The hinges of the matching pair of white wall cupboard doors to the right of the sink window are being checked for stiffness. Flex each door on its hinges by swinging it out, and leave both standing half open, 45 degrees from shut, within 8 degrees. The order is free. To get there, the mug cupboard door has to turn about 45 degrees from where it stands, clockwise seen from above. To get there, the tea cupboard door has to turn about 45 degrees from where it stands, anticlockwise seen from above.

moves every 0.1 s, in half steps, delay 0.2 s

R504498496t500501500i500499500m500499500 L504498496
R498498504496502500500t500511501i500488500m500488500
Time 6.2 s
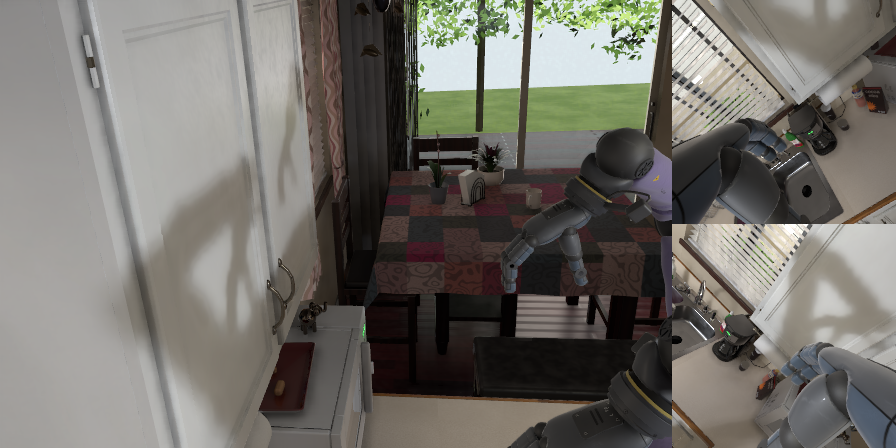C523 R569606440500600499400501503083t517489604i526592607m507592607e641603479 L553624364499600500600501496083t517511604i526408607m507408607e565582287

R487498517490504498500
R472500533482506495500t500515501i500489500m500489500
R462504546476508495500t500513500i500489500m500489500
R455508560472510495500t500513500i500488500m500488500
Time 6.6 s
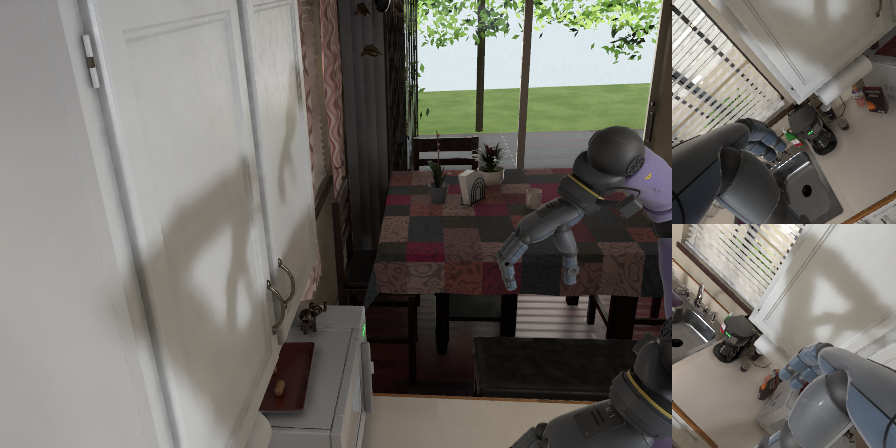C523 R566607443502600492400503506064t517501605i526580607m507580607e639605481 L553624364499600500600501496083t517511604i526408607m507408607e565582287

R449512570468512497500t500512500i500488500m500488500
R444518575466516498500t500510500i500489500m500489500
R444522579466518498500t500508499i500495499m500498499
R442526581468518501500t500502500i500496500m500496500
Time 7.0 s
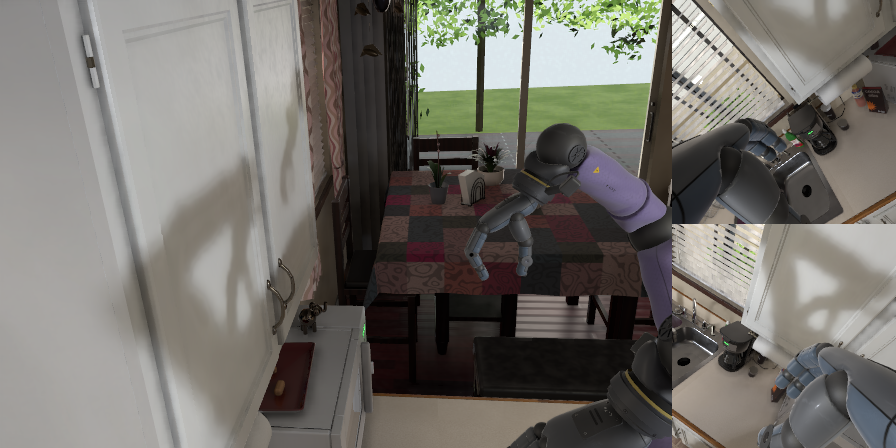C523 R554610458503595469401508514036t517515606i526566607m507566607e632613487 L553624364500600500600500496083t517511604i526408607m507408607e565582287

R442528579472520503500t500502499i500496499m500497499
R444532579474520505500t501513497i500487497m500493499 L502498496
R444534579474522507500t500501500i500499500m500499500
R444536577476524509500t501508499i500494499m500497500
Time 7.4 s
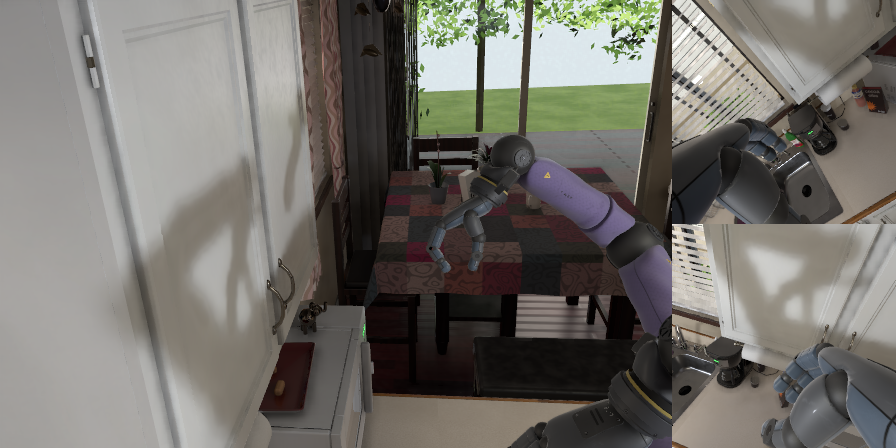C523 R540617478495584446404512527019t517524604i526559605m507559605e625622490 L553624364499600500600501496083t517511604i526408607m507408607e565582287

R446536576477524511500t499493502i500504501m500504501
R447536574477526513500
R445536573479528513500
R445536570481530513500t500497500
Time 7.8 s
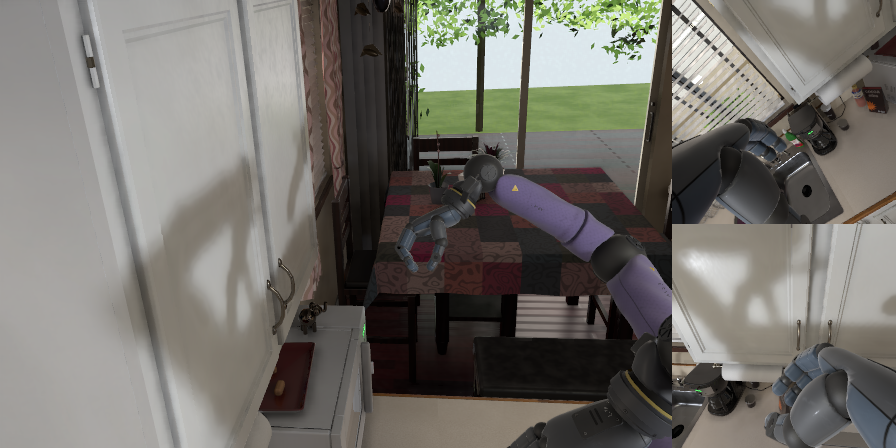C523 R528624493480573435409511540024t517521605i526561606m507561606e620628492 L553624364499600500600501496083t517511604i526408607m507408607e565582287

R447536564483530515500
R449534558483530517500
R449532554485532517500
R452530550487532515500
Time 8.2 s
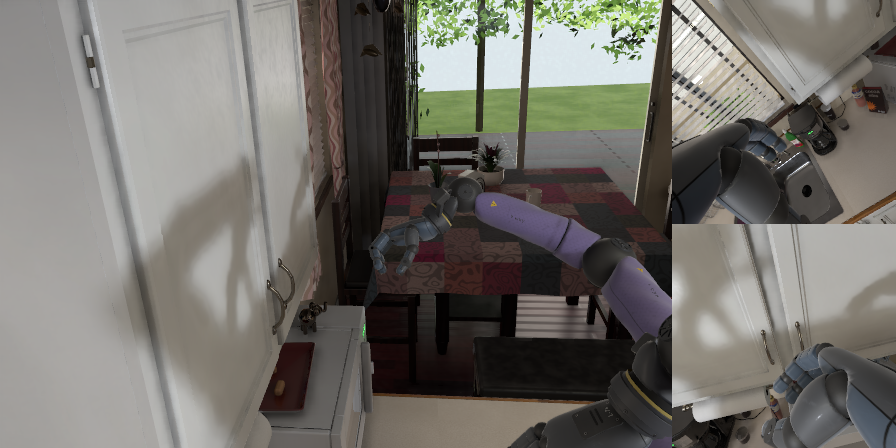C523 R515633507458561432419509558028t516518605i526562606m507562606e617629492 L553624364499600500600501496083t517511604i526408607m507408607e565582287

R454528544489532518500
R454526536489532518500
R456526532489532518500
R459522528491532518500
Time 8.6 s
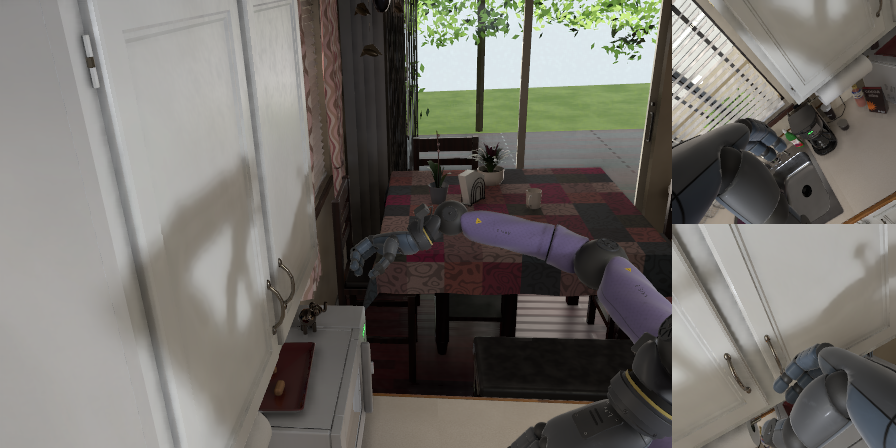C523 R504640518437548440434506575028t516518605i526562606m507562606e613629492 L553624364499600500600501496083t517511604i526408607m507408607e565582287

R461518524493534518500
R461514518493534518500
R461514514493534518500
R461512510493534518500
